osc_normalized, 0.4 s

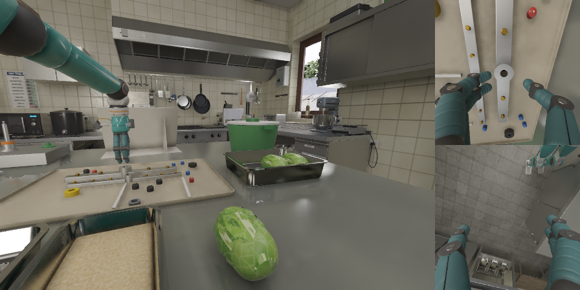R 385 -456 444, 0 0 -100, 0 100 0, 126, tips 0 -75 146, 12 74 147, -12 74 147. L 383 755 79, 6 8 -100, 47 88 10, 54, tips 0 36 146, 12 -35 146, -12 -35 147. Base. Head 45 10. Camera 173 66 231, 70 70 -17, 71 -71 0

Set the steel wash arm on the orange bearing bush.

[0.000, 0.000, 0.000, 0.000, 0.000, 0.000, -1.00, 0.000, 0.000, 0.000, 0.000, 0.000, 0.000, 0.000, 0.000, 0.000, -0.006, 0.006, -0.028, -0.005, 0.000, 0.027, 0.14, 0.000, 0.000, 0.000, 0.000, 0.000, 0.000, 0.000, 0.000, 0.000, 0.000, 0.000, 0.000, 0.000, 0.000]
